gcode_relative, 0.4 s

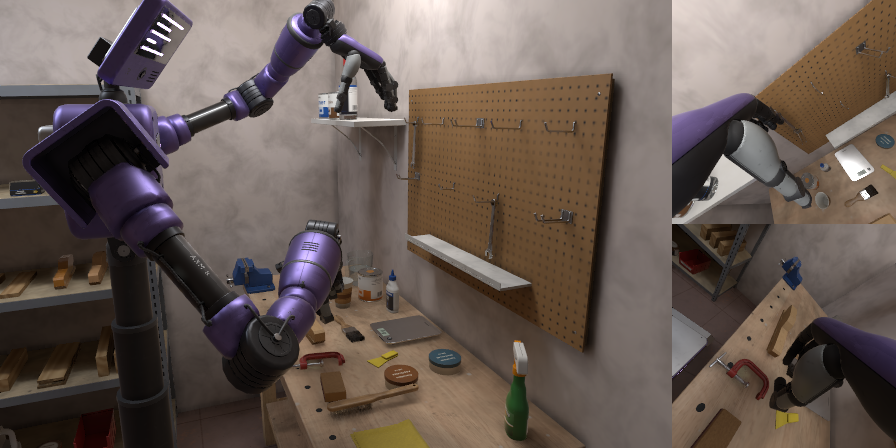R 574 -106 160, 17 -6 -98, 6 100 -5, 18, tips 29 51 196, 30 114 198, 11 76 130, -17 70 115, -37 68 104. L 820 129 808, 0 0 -100, -100 0 0, 168, tips 26 18 216, 37 -182 218, 7 -183 219, -22 -184 213, -49 -181 180. Camera 177 -1476 811, 30 92 -24, 95 -32 -3

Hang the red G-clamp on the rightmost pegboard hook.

T1 G91 G1 X-16.0 Y28.3 Z-81.9 A-0.7 B2.5 C2.8 S18.5
